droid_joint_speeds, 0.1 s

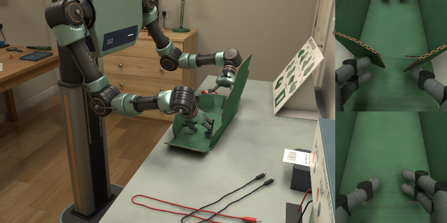R joints 15 -7 91 36 -101 2, 497 -38 23, 2 67 -74, 99 10 12, 29, tips 0 -24 145, 12 23 147, -12 22 146. L joints 11 24 91 72 -95 13, 482 207 37, 5 -74 -67, -100 -7 0, 58, tips 0 38 145, 12 -38 146, -12 -38 146. Torso joints 732. Base. Camera 925 -1102 601, -43 81 -41, 88 47 0

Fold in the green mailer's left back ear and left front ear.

[0.00, 0.00, 0.00, 0.00, 0.00, 0.00, 0.72, 0.000, 0.000, 0.000, 0.000, 0.000, 0.000, 0.000, 0.000, 0.000, 0.00, 0.00, 0.00, 0.00, 0.00, 0.00, 0.47, 0.000, 0.016, -0.008, 0.000, -0.014, 0.000, 0.000, 0.000, 0.000, 0.000, 0.000, 0.000, 0.00]
